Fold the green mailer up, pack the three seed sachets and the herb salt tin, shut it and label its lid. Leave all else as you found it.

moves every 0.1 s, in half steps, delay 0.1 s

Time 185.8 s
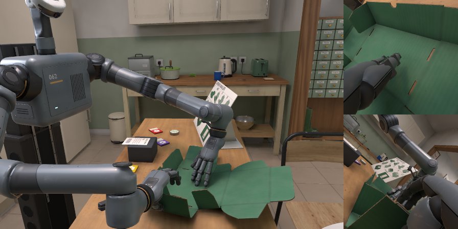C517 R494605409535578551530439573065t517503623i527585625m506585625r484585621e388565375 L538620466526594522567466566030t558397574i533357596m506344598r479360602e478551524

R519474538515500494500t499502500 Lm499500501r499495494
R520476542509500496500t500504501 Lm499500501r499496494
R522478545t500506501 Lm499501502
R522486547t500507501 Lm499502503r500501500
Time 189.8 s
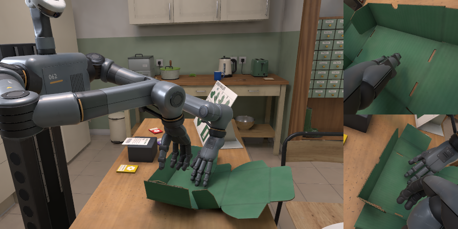C517 R498588418477591467551541576060t517508623i527585625m506585625r484586621e418534379 L537620465526594521567466566028t558397574i533357596m506347601r478359601e478551524

Lm499507508
R503502501 Lm499507508
R502502499 Lm499507508
Lm499507508
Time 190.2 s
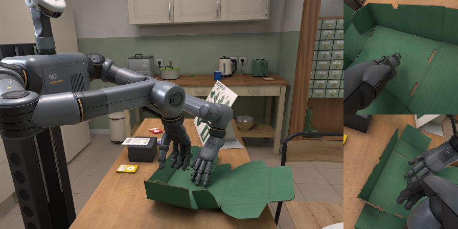C517 R498588419477591467551540576060t517508623i527585625m506585625r484586621e418534379 L537620465526594521567466566028t558397574i533357596m506347601r478359601e478551524

Lm499507507
Lm499508508
Lm499508508
Rt508505501i501506500m500502500 Lm499507507
Rt534522498i502522496m500514501r499506500 Lm499507507
Rt553546485i504539488m500537498r498522498 Lm499507507
Rt548566466i505546477m500557484r496541489 Lm499507507
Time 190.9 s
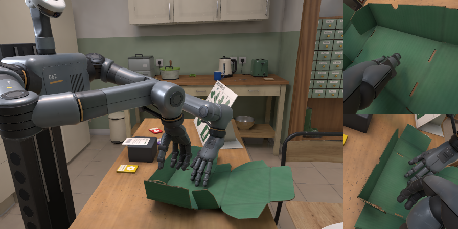C517 R498588419477592467551540576060t527513624i528592624m506589625r484587621e418534379 L537620465526594521567466566028t558397574i533357596m506347601r478359601e478551524

Rt514574454i504533479m500547481r496545482 Lm499507508
Rt491555463i502519484m500531480r496536479 Lm499507508r500501500
Rt483529481i501509490m500514487 Lm499507508r500497496
Rr499509491 Lm499507508
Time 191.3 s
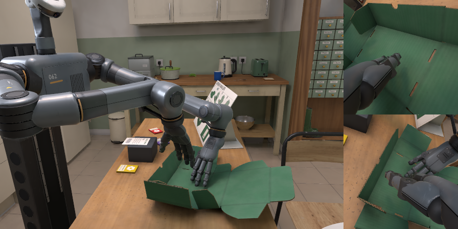C517 R498588419477591467551540576034t572592581i533638602m506646608r479635606e418534379 L537620465526594521567466566028t558397574i533357596m506347601r479359601e478551524

Rt493504498 Lm499507508
R503532501i500501499 Lm499507508
R503574507t497502499 Lm499507507
R501600513 Lm499507507
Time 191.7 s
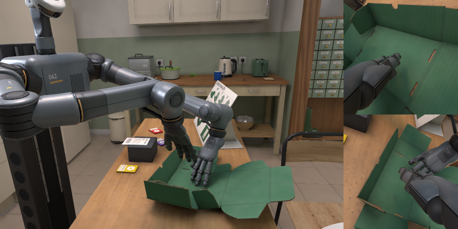C517 R498590419477592467551540576029t559602575i533642596m506653601r478644597e418535379 L537620465526594521567466566028t558397574i533357596m506347602r478359601e478551524

R502600512 Lm499507507
R503580507 Lm499507507
R501558502 Lm499507507
R500542500 Lm499507508
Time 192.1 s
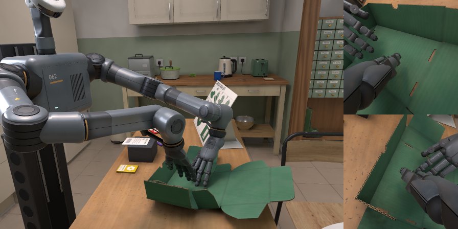C517 R498610421477591467551541576028t558603574i533643596m506653601r478644597e418544382 L537620465526594521567466566028t558397574i533357596m506347601r478359601e478551524

R501532497e498506501 Lm499507508
R500526496 Lm499507508
R500524494 L501518502m499507508
R497524493 L501486504m499507508
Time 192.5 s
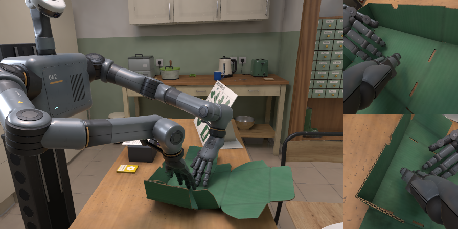C517 R497617421477591467551540576028t558603574i533643596m506653601r478644597e418547383 L537620465526594521567466566028t558397574i533357596m506347601r478359601e478551525

R497528493m500499502 L502442506m499507507r500501500
R498526494m500497503 L500418511504492494500m499506506r500497496
R497522497m500496505 L489420517495480498500m500497496
R498518501 L482450524489470500500m500493493e504498582
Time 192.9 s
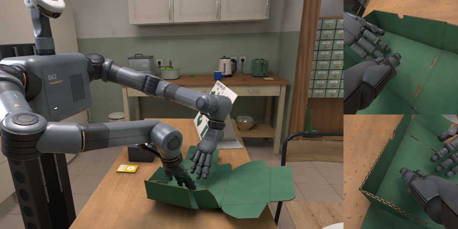C517 R497619420480593470552536578030t558603574i533643596m506658596r478644597e416548381 L536609466528593524565463567025t558397574i533357596m506354609r479361603e480549530

R501516502m500493509 L477476524485466501500
Rm500492510 L476494520484466502500m500496496
Rm500493508 L475500518483466500500
Rm500492509 L476502516483466500500m500500499
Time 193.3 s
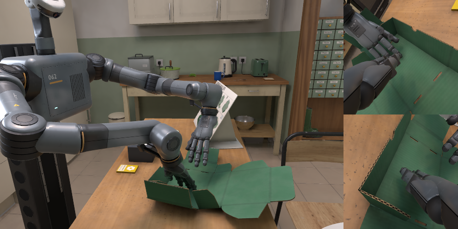C517 R497619421481594470552535578029t558603574i533643596m506656598r478644597e416548381 L531602471523595521547471583028t558397574i533357596m506347602r478359601e479551548

R497518497 L476504516481466501500
R496518495 L474504516482466503500
Rm500492509 L474504516484466502500
L474502516483466500500
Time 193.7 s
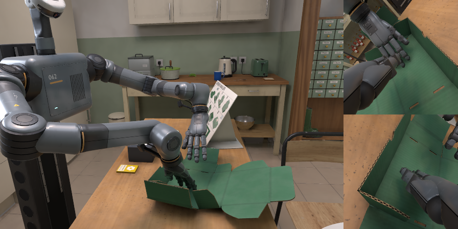C517 R497619421481594471552535578029t558603574i533643596m506655599r478644597e416548381 L524602474518597513523483596028t558397574i533357596m506347601r478359601e473555563

L474504516483466500500
Rm500491510 L474504516483466500500
L474504516484466502500
Rm500490511 L472504517484466502500r500501500
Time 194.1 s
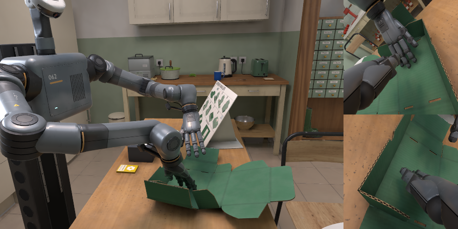C517 R497619421481594471552535578029t558603574i533643596m506655599r478644597e416548381 L518602478516599505497496600028t558397574i533357596m506347601r478359601e465559575

Rm500490511 L472502517483466500500r500497496
L473504519483468500500
Rm500489512 L472504517483468500500
L474504516483466500500
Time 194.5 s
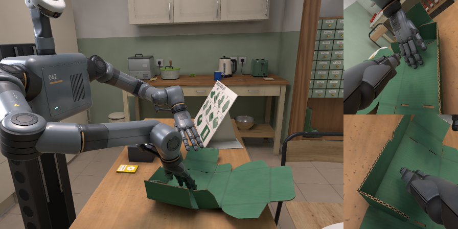C517 R498619421481594471552535578029t558603574i533643596m506654600r478644597e416548381 L511602481516599496472509596028t558397574i533357596m506347601r479360602e455563584

Rm500489512 L472504517484466502500
L472506517484466502500
L473504514483466500500
Rm500490510 L480504510487476501500
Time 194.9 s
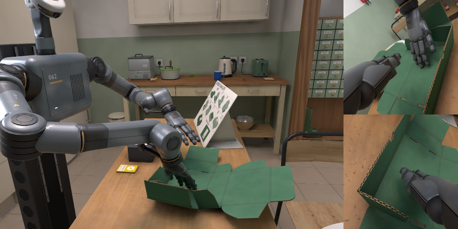C517 R498619421482594471552535578028t558603574i533643596m506654601r478644597e416548381 L505602485517598487449520584028t558397574i533357596m506347601r478359601e441570590

hold
L504504499500498500500
Rm500489511
Rm500488512
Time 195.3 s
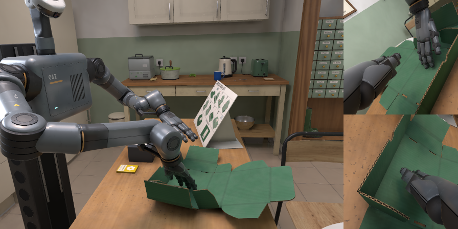C517 R498619421482594471552535578028t558603574i533643596m506654600r478644597e416548381 L502602486519597483440525576028t558397574i533357596m506347601r478359601e434574590

hold
Lr500501500
Lr500497496
L506504498
Rm500488512 L507504497
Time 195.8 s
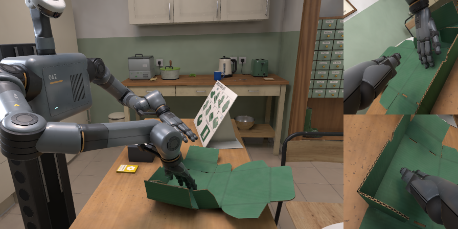C517 R498619421482594471552534578028t558603574i533643596m506653601r478644597e416548381 L502602486519597483440525576028t558397574i533357596m506347601r479361603e434574590

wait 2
Rm500487512
Lr500496495
Lt511508505i499505506m500502503
Lt523533521i498515516m500513512r500503502
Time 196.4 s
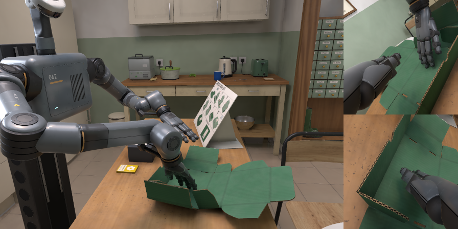C517 R498619421482594471552534578028t558603574i533643596m506653601r478644597e416548381 L502602486519597483440525576028t558397574i533357596m506347601r478358600e434575590

Rm500487513 Lt514563538i497524520m500528519r501512510
Lt481586545i496531521m500533518r503526518
Lt446585532i497524514m500533512r503528515
Lt448559514
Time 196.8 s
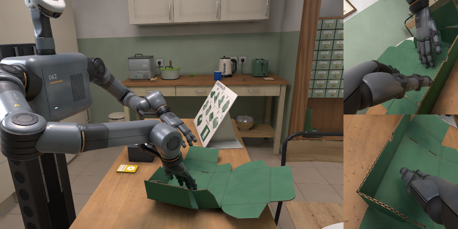C517 R498619421482594471552534578028t558603574i533643596m506653601r478644597e416548381 L502602486519597483440525576067t567466617i530387621m506377621r480376616e434575590

Lt463533499r501510503
Lt484515496r500504501
L504508499t491499499i500502501m500504500r500505500
L503534503499502503500t496490501i499508501m500509500r501510500
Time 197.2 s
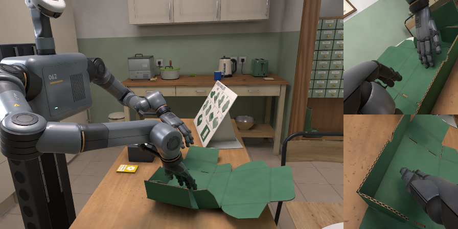C517 R498619421482594471552534578028t558603574i533643596m506653601r478644597e416548381 L502602486519597483440525576096t520511622i529394623m506392624r482392621e434575590

L507564508497502503500t498483501i499511501m500512500r501512500
L512572510495500504500t499485500i499511500m500513500r501512500
L517562506496502506500t500488500i499507499m500512500r501512500
L528530496500506504500t500492500i499507499m500512500r501511500
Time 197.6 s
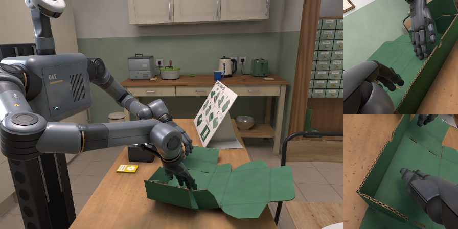C517 R498619421482594471552534578028t558603574i533643596m506653601r478644597e416548381 L504614488517597480440526576071t517494623i528407625m506406624r483406621e431576589

L542500486503512501500t500491500i499511500m500512500r501512500
L543486477503518503500i499511500m500511500r501510500
L541482472504522505500i499510500m500505500r500505500
L534482466505522502500t500501500i500505500m500504500r500504500
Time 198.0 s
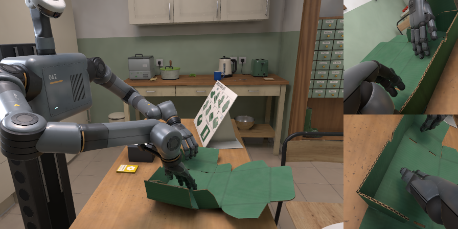C517 R498619421482594471552534578028t558603574i533643596m506653601r478644597e416548381 L511615485512597481448523582051t517486623i527418625m506420624r484420621e440572588

Rm500488512 L527484460504520500500t500497500i500501500m500501500r500504500
L515488456503516501500t501485498i500505499m500503499
L507490452501512502500t502473495i499511498m500506499
L497492454t502473494i499512498m500506499
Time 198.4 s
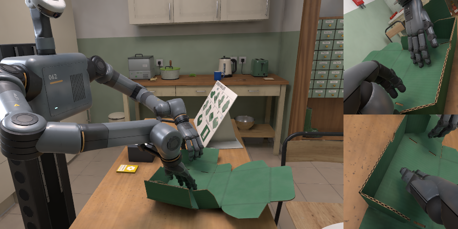C517 R498619421482594471552534578028t558603574i533643596m506653601r478644597e416548381 L515611476509598482460520589042t517481623i526424624m506423624r485424621e453567583

L487492456498502501500t500508501i500496501m500499501r500498500
L476494460t499520503m500496501
L469496465497500499500t499526504
L464502473495500498500t500517501i500497500
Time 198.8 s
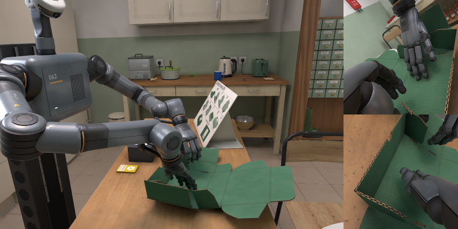C517 R498619421482594471552534578028t558603574i533643596m506653601r478644597e416548381 L511609467508598481461521590041t516481623i526424625m506423624r485423621e455570577

L462506480493500498500
L465510488495500498500
L469512491495500498500t501501500
L472514494495500498500t501498500
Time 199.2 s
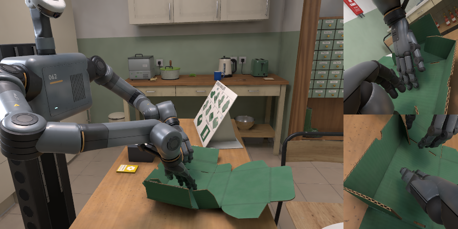C517 R498619421482594471552534578028t558603574i533643596m506653601r478644597e416548381 L503610464511597477462526589054t516493624i526422625m506423625r485422621e451574577

Rm500487512 L479512495496500500500t502496500
L511500502501500502500t502495500
L542484510506500504500t502495500
L550462517508500505500t501495500
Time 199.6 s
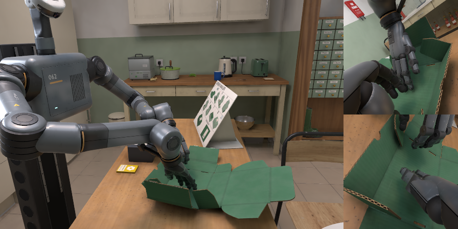C517 R498619421482594471552534578028t558603574i533643596m506653601r478644597e416548381 L502610464511596475462527589050t517489624i526422625m506423625r485422621e448576577

L538446522508498503500
Rm500487512 L514444520505496502500t500497500
L489456515503492501500t499499500
Rm500487513 L461492500502486499500
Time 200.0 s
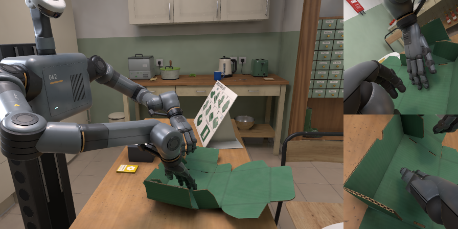C517 R498619421482594471552534578028t558603574i533643596m506653601r478644597e416548381 L507599468509598480460522589046t518484624i526422625m506423625r485422621e455568579

L441526486499480498500
L437546481497482499500
L449552485497486499500
L475558490498492501500
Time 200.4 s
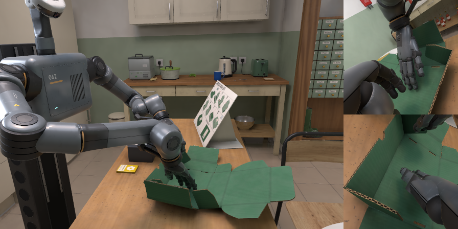C517 R498619421482594471552534578028t558603574i533643596m506653601r478644597e416548381 L495604467512597480449523583045t517484624i526422625m506423625r485422621e447576579

Rm500487513 L497560493500496500500
L516548492t500499500
L524524491
Rm500488512 L528504489
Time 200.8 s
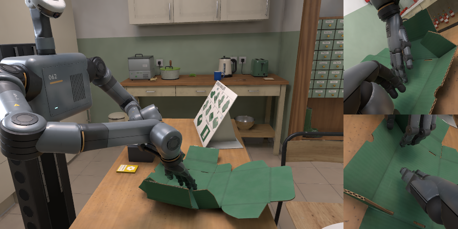C517 R498619421482594471552534578028t558603574i533643596m506653602r478644597e416548381 L495614465513597481447524581045t517484624i526422625m506423625r485422621e441582577

L528492489
L526490490
Rm500488511 L526492490
L524494489
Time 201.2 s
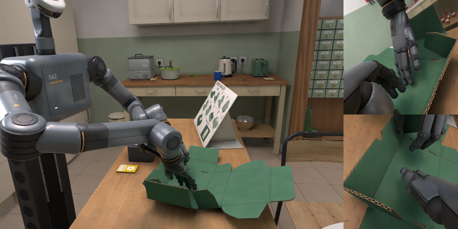C517 R498619421482594471552534578028t558603574i533643596m506653601r478644597e416548381 L500613463513597481447524581045t517484624i526422625m506423625r485422621e444581574

L521496492
Rm500488512 L506500498
L487502505
L472496511
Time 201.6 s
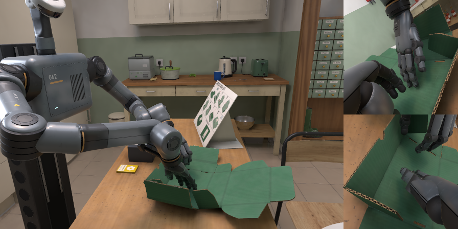C517 R498619421482594471552534578028t558603574i533643596m506653601r478644597e416548381 L502612462513597480447524581045t517484624i526422625m506423625r485422621e447581573

L468482512
Rm500487512 L479448508
L493424503
L500442500
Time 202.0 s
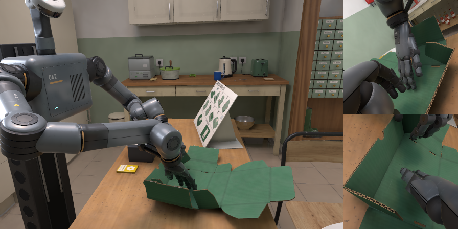C517 R498619421482594471552534578028t558603574i533643596m506653601r478644597e416548381 L496604465514597480447524581045t517484624i526422625m506423625r485422621e444580576

L503480497
Rm500487513 L504500499
hold
L511504500499502498500
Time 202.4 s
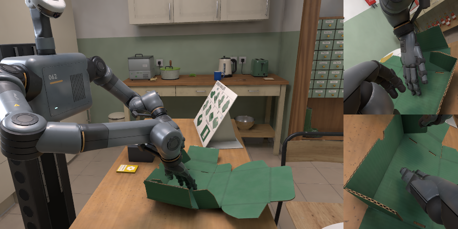C517 R498619421482594471552534578028t558603574i533643596m506653601r478644597e416548381 L496598465514597481447524581045t517484624i526422625m506423625r485422621e447578576

L543510507499508487500
L579516515500516477500
L596520521499520470500
L598520522499520468500
